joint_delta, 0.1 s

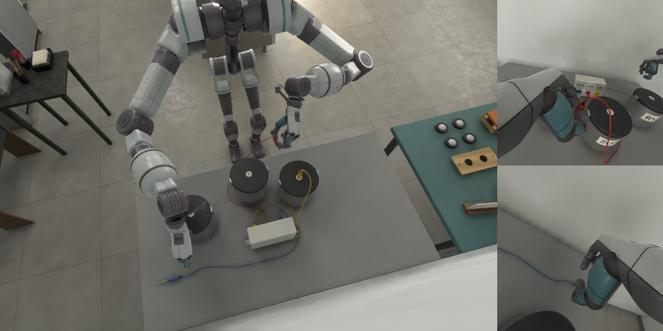R joints 86 42 -53 73 42 -73 31, 937 -396 207, 0 -10 -100, 99 -17 2, 13, tips 24 35 133, 26 82 135, 9 54 93. L joints 59 51 -45 139 33 -70 99, 593 54 252, 18 -66 -73, -97 -24 -2, 1, tips 24 -43 133, 27 -73 135, 9 -56 78. Torso joints 494. Base. Camera 1167 -157 1305, -43 6 -90, 24 97 -5

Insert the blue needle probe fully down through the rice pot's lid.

R513481474423470531446501t500500500i500500500m500500500 L515439498483479491530499t502491496i502510495m500500500 B500500500
